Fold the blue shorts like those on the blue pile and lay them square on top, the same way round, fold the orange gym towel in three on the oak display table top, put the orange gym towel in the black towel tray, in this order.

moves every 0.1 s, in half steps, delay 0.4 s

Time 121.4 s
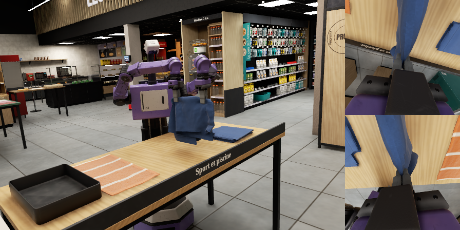C512 R503564651500600501437500423007e426518684 L540564621500600499563501578010e561530700

Le509534485
Le509542483
Le506542482
R497498500 Le503538482
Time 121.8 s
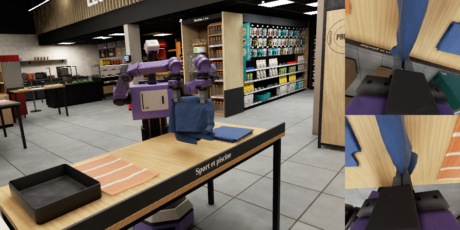C512 R503564651500600501437500423007e426518684 L540564621500600499563501578010e562530700

R494498499499498498500 L497500503502498499500
R489498499497496500500 L494500502503496497500
R483498498499492498500 L488498504503494497500
R476496499500490500500 L485498507502492499500
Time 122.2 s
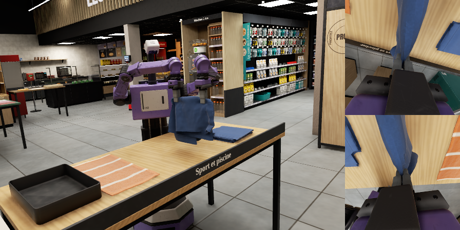C512 R503564651500600501437500423007e426518684 L540564621499600499563501578010e563536697

R469496494502488499500 L480498511500488497500
R464496493502484499500 L477498513502484499500
R457498491502482499500 L474496516502482499500
R448498490503480497500e447502481 L468496518503480497500
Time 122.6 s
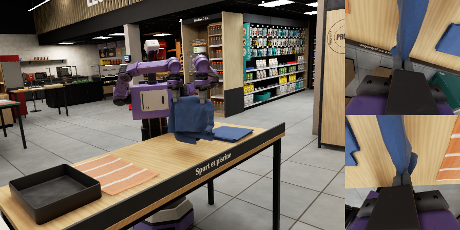C512 R501564650500600500439500421007e425518684 L539564621500600501561499579010e563538696

R442498488503478497500e441506478 L462496520503478497500
R436496484504474499500 L459496523503474497500
R432496483504472499500 L455496523503472497500
R429496482504470499500 L452498526506470498500
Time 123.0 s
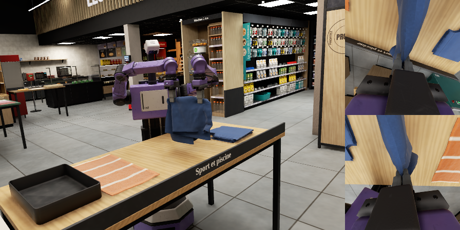C512 R496564649501600501446501416007e419517682 L536564623501600501554498584010e562537697

R428496483506470498500 L448496528506470498500e486482501
R428496483506470498500 L446498528506470498500
R428496483507470499500 L444496529506472498500
R428498483506470501500e444518488 L441498529506472498500
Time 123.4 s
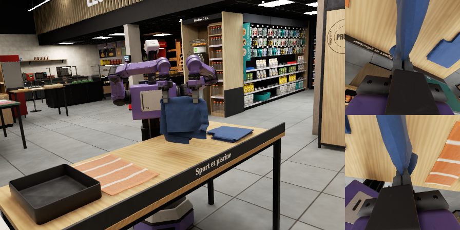C512 R486563646502600503458504409007e410518679 L529564626502600503542496591010e562534697

R431498484506470501500 L441496529507472499500
R431498484507472499500 L440498530507472499500
R429498482507472499500 L438498529507472499500
R431498484507472499500 L437498530507472499500
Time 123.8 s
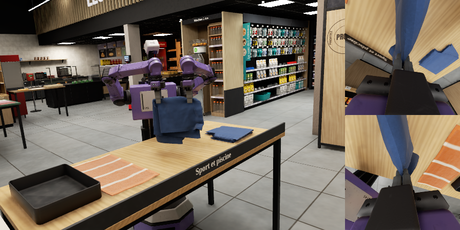C512 R475563643503600507473507404007e400520677 L520563631503600507527493596010e559531698

R432498485506472501500 L437498530507472499500
R433498484506474501500 L436498528507472499500e473484496
R433498484507474502500 L434498530507474499500
R433498484508474501500e465520498 L433498528507474499500
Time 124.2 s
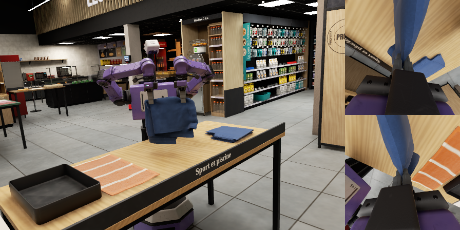C512 R464563641502599510489511401007e391522675 L511563635502599511511489599010e556527698

R435498486508474501500 L433498528508474501500
R433498487508474501500 L430500528507474502500
R434498488507476502500 L430498528507476502500
R434498488507476502500 L428500529507476502500
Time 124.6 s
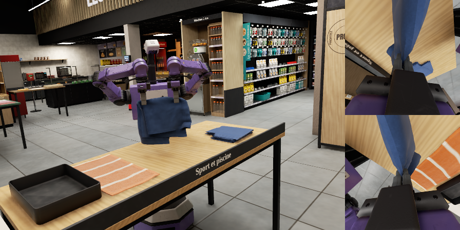C512 R453563638500599514504514401007e385524675 L500563640500599515496485599009e551523697

R437498489507476502500 L430498528507476502500
R437500489507476502500 L427498528507476502500
R437500489508476504500 L426498526507476502500e464492493
R436500490508476504500e480492513 L426500526510476502500
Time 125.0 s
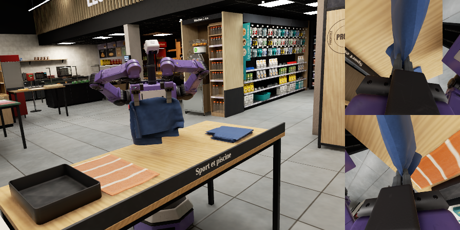C512 R443563636497598518517518403007e380527675 L489563644497598519483481597009e546521697

R436498490508476504500e484486515 L424500527508476504500
R437498492508476504500e487482518 L424500527508478504500
R437498492508478504500e488480520 L424498527508478504500
R437498492508478504500e491480520 L422498527509478505500
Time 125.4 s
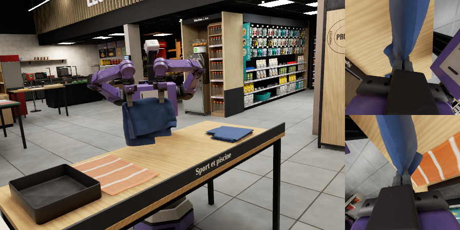C512 R433563634493597521529522407007e376527677 L478563648494597522470477593009e540518697

R437500492509478505500e492480519 L420500525509478505500
R438500493508478507500e494480518 L420500525509478505500
R438500493508478507500e494482518 L420500525508478507500
R437498494508478507500e494482518 L420500525508478507500
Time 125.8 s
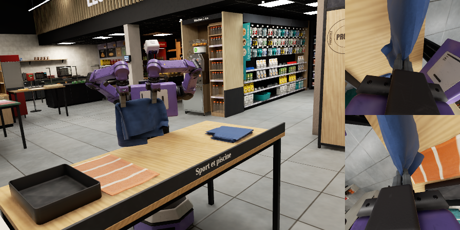C512 R423563632489596525541527413007e373525679 L466563652489596525459473587007e534518695

R438498496508478507500e494482518 L419500527508478507500
R438498496508478507500e495484517 L418498525508480507500
R438500496508480507500e495484517 L416498523508480507500
R438500496508480507500e495486517 L416500523508480507500
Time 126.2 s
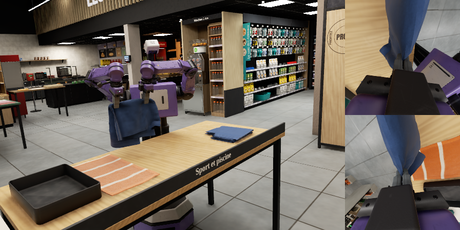C512 R413563631483595527550532419007e372522682 L453563656483594528450467580007e527517695

R436500497508480507500e495486517 L416500523508480507500
R438500499509480508500e497486515 L418500522508480507500
R439500500509482508500e496488514 L419500521506482508500
R443500499506482508500e496488514 L424500520506482508500
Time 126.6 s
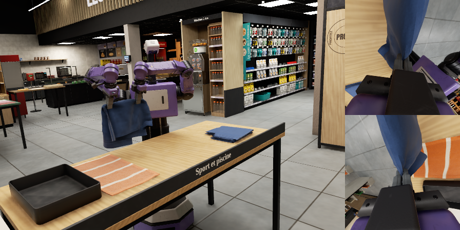C512 R403563630477593529558537427007e371520685 L440563660477593530442462573007e520518694

R449500500506484508500e496488514 L428500519506484508500
R452500500505486506500e497488512 L435500518506486508500
R457498501505488506500e499490511 L443500515506488508500
R463500502505490506500e498494510 L450500512505490506500
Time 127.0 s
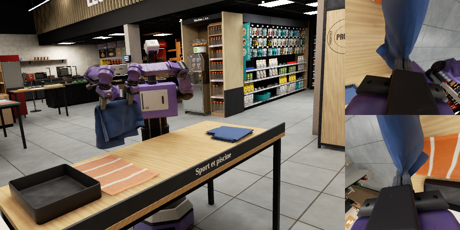C512 R393563630470590531563543435007e370518687 L427564663471591531436458564007e512519694

R470498501504490505500e498494507 L459500510504490505500
R474500500504492505500e498496507 L466498509504492505500
R480498501e501494507 L475498507
R486498501503496503500e502494506 L481498505501496504500
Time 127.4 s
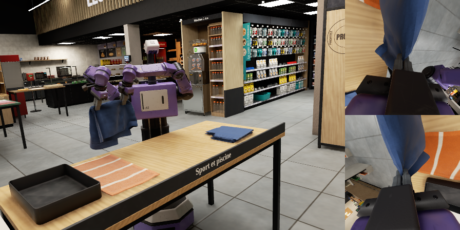C512 R385564630465588531566547442007e369516689 L416564666465588531433453558007e506520695

R493498501e504494505 L488500504
hold
hold
hold
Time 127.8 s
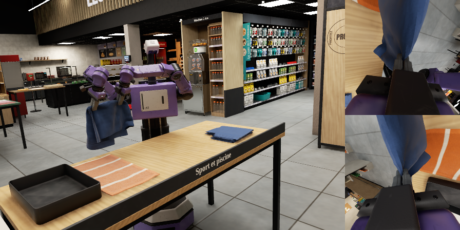C512 R381564630462587531568549445007e369515690 L411564667462587531432451554007e503521695

hold
hold
hold
hold
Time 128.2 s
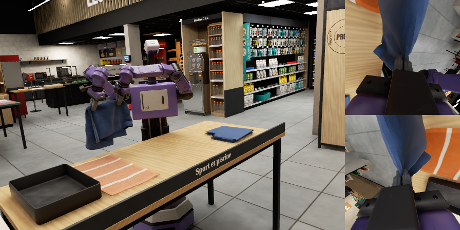C512 R380564630461587531568550446007e369515690 L410564667461587531432450554007e502521695

hold
hold
hold
hold
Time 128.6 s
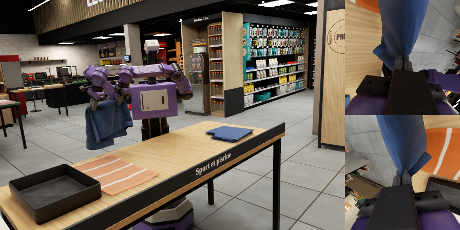C512 R380564630461587531568550446007e369515690 L410564667461587531432450554007e502521695

hold
hold
hold
hold
hold
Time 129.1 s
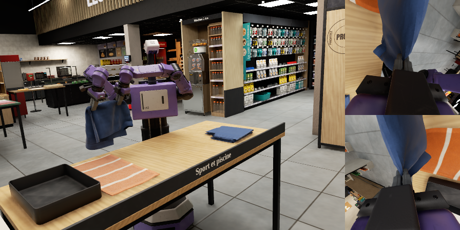C512 R380564630461587531568550446007e369515690 L410564667461587531432450554007e502521695

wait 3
R497500503503500503500 L498500504504500502500
R492502506505500506500e510492502 L493500508507500505500
R486504511509500511500e515488503 L486502514508500509500
R480506516511500514500e519484505 L481504518511500514500
R475506520512498518500e524484504 L476506522514500517500
R473506521513498520500e524484504 L475506523515500519500
R473508521515500519500e525486503 L475508523515500519500
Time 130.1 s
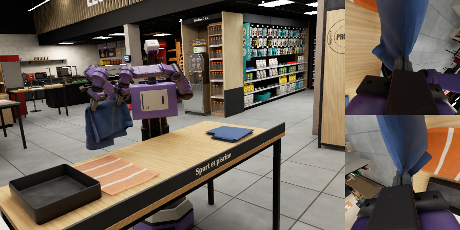C512 R379564631460586532567552447007e369514690 L409564668460585533433448553007e502522695

R473508521515500519500e526488500 L475508523515500519500
R473508521515500519500e526488500 L475508523515500519500
R473508521515500519500e526490500 L475508523515500519500
R473506521515500519500e526490497 L475508523515500519500
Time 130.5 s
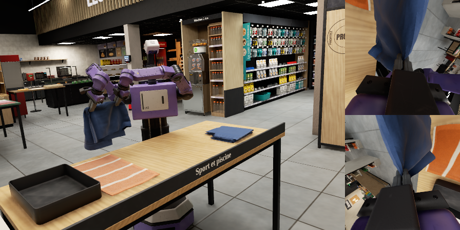C512 R376565633452579537562561451007e373512691 L405565671452579538438439549007e503524693

R475506523515500519500e526492497 L475508523515500519500
R479506519513500516500e524492498 L478506520513500516500
R483506514510500512500e522494498 L484504515510500512500
R491502508 L490502510506500508500
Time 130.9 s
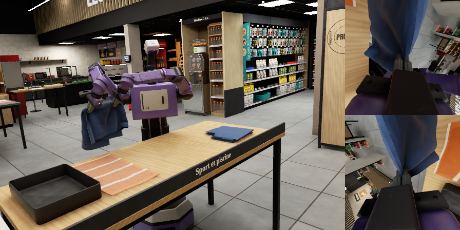C512 R371567637444571544555571456007e376510691 L401567674445571544445429544007e505527690

R495500504
hold
hold
hold
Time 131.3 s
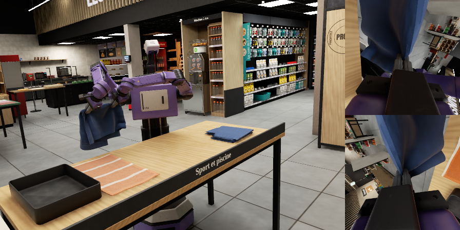C512 R368568640439563548549578461007e380509691 L398568677439563548451422539007e506530688

hold
hold
hold
hold
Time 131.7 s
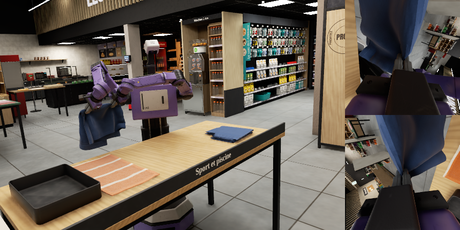C512 R367568640439562549548578461007e381509691 L397568677439562549451422538007e506531688

B500500501
B500500505
B500500513
B500500521
